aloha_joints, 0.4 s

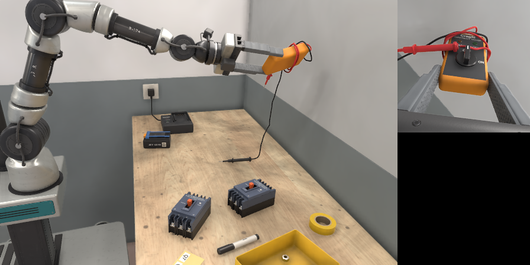R joints 8 15 -4 95 -13 -11 144, 747 -132 434, 97 -16 -16, 2 -66 75, 76. Torso joints 196. Camera 258 -973 617, 27 88 -40, 96 -29 0
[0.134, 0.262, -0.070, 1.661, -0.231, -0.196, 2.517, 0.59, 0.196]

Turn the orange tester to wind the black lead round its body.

[0.152, 0.263, -0.052, 1.661, -0.236, -0.196, 2.545, 0.51, 0.196]
